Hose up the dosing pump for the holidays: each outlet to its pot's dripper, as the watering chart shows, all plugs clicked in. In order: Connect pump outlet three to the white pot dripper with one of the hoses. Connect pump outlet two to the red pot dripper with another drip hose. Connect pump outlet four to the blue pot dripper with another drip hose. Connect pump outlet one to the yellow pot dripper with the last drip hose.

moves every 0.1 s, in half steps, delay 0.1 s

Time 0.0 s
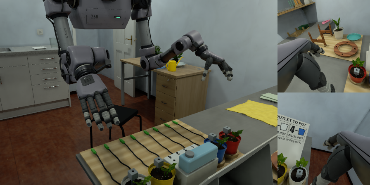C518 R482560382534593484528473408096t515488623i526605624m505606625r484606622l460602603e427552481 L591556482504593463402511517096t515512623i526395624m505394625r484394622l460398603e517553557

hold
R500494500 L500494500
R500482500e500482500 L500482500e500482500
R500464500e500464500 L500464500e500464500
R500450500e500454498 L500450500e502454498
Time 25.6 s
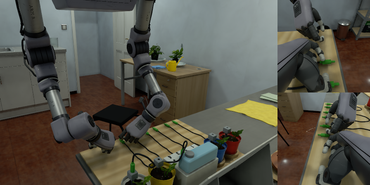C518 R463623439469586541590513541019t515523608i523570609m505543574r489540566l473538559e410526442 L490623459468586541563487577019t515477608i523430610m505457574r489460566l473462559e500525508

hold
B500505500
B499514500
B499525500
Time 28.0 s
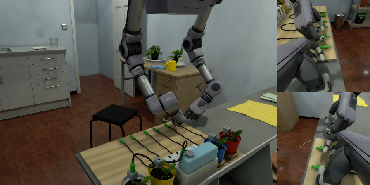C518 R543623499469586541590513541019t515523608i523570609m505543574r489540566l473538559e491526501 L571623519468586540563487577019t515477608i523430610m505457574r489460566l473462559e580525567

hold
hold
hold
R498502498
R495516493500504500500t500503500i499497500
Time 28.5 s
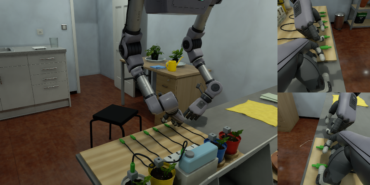C518 R543623498469586541590513541019t515523608i523570609m505543574r489540566l473538559e491526500 L571623518468586540563487577019t515477608i523430610m505457574r489460566l473462559e580525567

R492530488500508500500t500505500i499495500
R493530491
R499522496i499495500
R500512500i499495500
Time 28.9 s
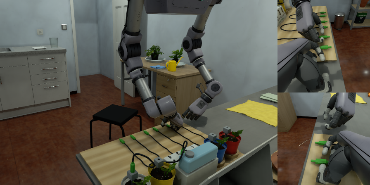C518 R542627497470586542592513538013t515527608i523565609m505543574r489540566l473538559e490528497 L571623518468586540563487577019t515477608i523430610m505457574r489460566l473462559e580525567

R500506500t500501500i499495500
Rt500502500i499495500
Rt500504500i499495500
Rt500504500i499495500
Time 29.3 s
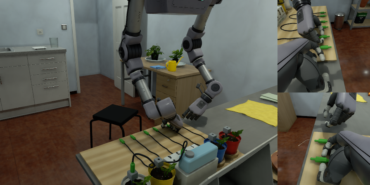C518 R542629497470586542592513538008t515529608i522559609m505543574r489540566l473538559e491528496 L571623518468586540563487577019t515477608i523430610m505457574r489460566l473462559e580525567

Rt500504500i499495500
Rt501502499i500497498
R500500500t501509496i499492495m500500497r500500498l500500498
R498492500t502514494i499487492r500500497 L498500500
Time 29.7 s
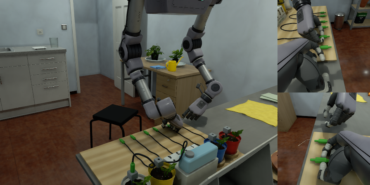C518 R542629497470586542592513538003t515531609i522555610m505543574r489540566l473538559e491528496 L571623518468586540563487577019t515477608i523430610m505457574r489460566l473462559e580525567

R496482497t502515494i499486492m500500497r500500497l500500497 L496500497
R489472490498500500500m500500497r500500497 L488500490
R481468479496500497500m500500497r500500497l500500498 L477500482
R464468463496500497500t504515493m500500497r500500497l500500498 L459500469
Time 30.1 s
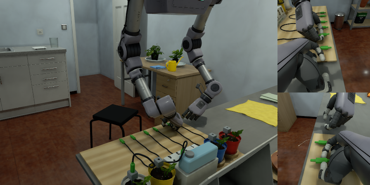C518 R541626496471586541592513538001t514533608i521554609m505543570r489540562l473538556e489527498 L570623518468586540563487577019t515477608i523430610m505457574r489460566l473462559e579525566

R451470451496500497500m500500497r500500497l500500498 L444500458
R449478451 L442500456500502500500
R458486459m500500497r500501498l500501498 L452500462
R469494468498500500500 L464500472
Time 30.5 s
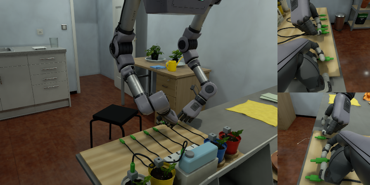C518 R532620487472588539592512538001t513533608i521554609m505543567r489540559l473538554e479525496 L559623510468586541563487576019t515477608i523430610m505457574r489460566l473462559e571526561

R478496474 L473500479
R486498486m500501498r500501499l500501498 L484500487
hold
hold
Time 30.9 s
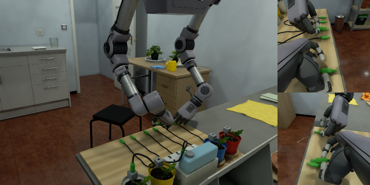C518 R527618481472588538592513537001t513533608i521554609m505544564r488541557l473539552e474525492 L553623505469586541563487576019t515477608i523430610m505457574r489460566l473462559e567526556

Rm500501499r500501499l500501500
L500502502500502500500t500498500i500502500
L499516504500510500500t500495500i499505500
L497528504500520500500
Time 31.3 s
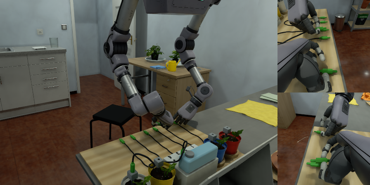C518 R527619481472588538592513537002t513533608i521554609m505545563r488542556l472540551e474525492 L553623505469586541563487576019t515477608i523430610m505457574r489460566l473462559e567526556

L498528502500516500500i499505500
L500520500i499505500
L502512502t500499500i499505500
L502506500t500498500i500505500
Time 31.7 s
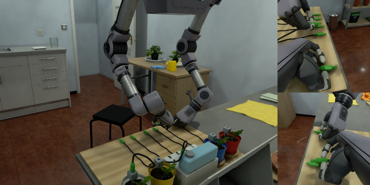C518 R527619481472588538592513537002t513533608i521554609m505545562r488543556l472540551e474525492 L553628506473586544571487569010t515472608i522437610m505457574r489460566l473462559e569529552

Lt500497500i500505500
L500502500t500496500i500505500
Lt500496500i500505500
L500502500502500500500t500501500i500501499
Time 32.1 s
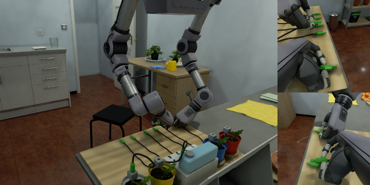C518 R527619481472588538592513537002t513533608i521554609m505545562r488543556l472540551e474525492 L553629506473586543571487570005t516470608i522443610m505457574r489460566l473462559e569529552

Lt501494497i500506496m500500499r500500499l500500499
R500498500500500498500 L500500500t501488495i499511493m500500497r500500497l500500498
R498492498498500498500 L500494500498500500500t502484493i499514491l500500497
R497484495495500495500 L502484500492500497500i499513492m500500497r500500497
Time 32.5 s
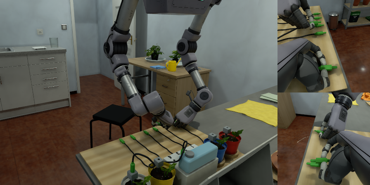C518 R527618481473588538592512538002t513533608i521554609m505545562r488543556l472540551e474525492 L553629506473586544571487569002t515468608i522446609m505457573r489460565l473462558e569529552

R493474491489500490500 L505468497487498496500m500500497r500500497l500500498
R492462485484502487500 L506456491481498495500m500500497l500500498
R493450470479504482500 L513442480473498491500m500500497r500500497l500500498
R497444457475504480500 L521430469467500488500
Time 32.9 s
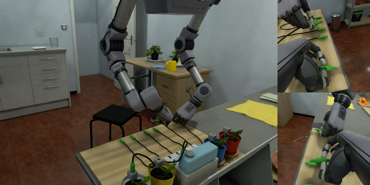C518 R527613479478592532593509536002t513533608i521554609m505545562r488543556l472540551e468521495 L554623505476590535570491571001t514468608i521446609m505457568r489460561l473462555e565525557

R501442445471504477500 L529426460465500488500m500500497r500499497l500499498
R508446442471504477500 L532432453465498488500
R510452439473504477500 L537436447464498488500
R513458435473504477500 L539440446464498488500i499513492m500499498r500499498l500499499
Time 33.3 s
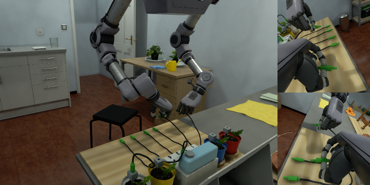C518 R528601468495599513595501533002t513533608i521554609m505545562r488543556l472540551e457514495 L560608496484598512569503572001t514467608i521446609m505457565r488459558l473461553e560519565

R516462430471504477500 L542444442464500488500
R518466430471504477500 L542450440464500488500
R519470432471504477500 L545456437464498488500
R523474433469504477500 L545462437464498488500
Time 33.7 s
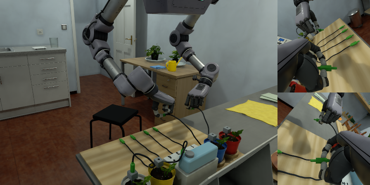C518 R531593453511599494595491531002t513533608i521554609m505545562r488543556l472540551e451511490 L569597483492599486570515570002t513468608i521446609m505456563r488458556l472461552e560518567

R525480435469504477500 L545468439464498488500
R527484436469504477500 L545474439462498487500
R529490438471504477500 L544480441464498488500
R530494442471504477500 L542486442464498488500
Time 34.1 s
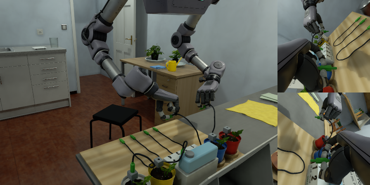C518 R537588439527593474593482531002t513533608i521554609m505545562r488543556l472540551e451512489 L579589469501592461571527565002t513467608i521446609m505456563r488458556l472461552e562521565

R529498448473504477500 L537492447465498488500
R526500456475504482500 L532498457469498489500
R520502467480504485500 L524500465477500492500
R516502474484504489500 L521502473483500493500
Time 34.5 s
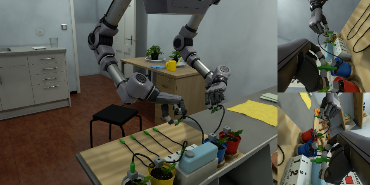C518 R543587427540581457591473533002t513533608i521554609m505545562r488543556l472540551e458517490 L587587457508579440573537558002t513467608i521446609m505456563r488458556l472461552e565525559

R510504488491502494500 L513502484490498496500
L503500494496498497500
R500500500 L498500500
hold
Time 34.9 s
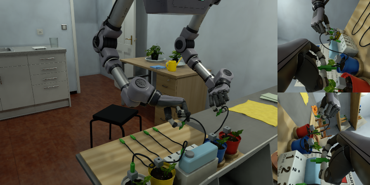C518 R546587423543576451590471534002t513533608i521554609m505545562r488543556l472540551e462519491 L590587453511574433573539555002t513467608i521446609m505456563r488458556l472461552e566526556

R500500498498500500500
R505498493494504497500 L505498495494500497500
R510498488489506492500 L508498487487500492500
R515502482482510489500 L513498480482500489500
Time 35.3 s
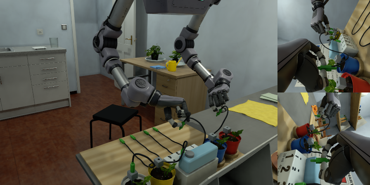C518 R546587423543574449590471533002t513533608i521554609m505545562r488543556l472540551e463519492 L590587453512573432574539555002t513467608i521446609m505456563r488458556l472461552e566526556

R518508479476512488500 L514500476478500484500
R518516479474514487500 L516504476476500484500
R516522476474514487500 L514508476474500484500
R516536478476514488500 L514514478476500484500
